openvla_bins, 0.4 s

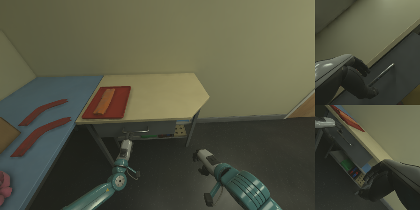R 178 260 501, -4 63 77, -21 -76 61, 26, tips 15 26 124, 21 67 125, 4 67 126. L -150 200 675, 5 -17 98, -3 98 17, 45, tips 15 -17 125, 21 -77 125, 4 -77 125. Base. Head 0 41. Camera 1327, 0 -75 -66

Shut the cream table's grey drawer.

128 128 128 128 128 128 69 128 128 128 128 128 128 128 128 128 114 140 96 114 133 135 120 128 128 128 128 128 128 128 128 128 128 128 128 128 128
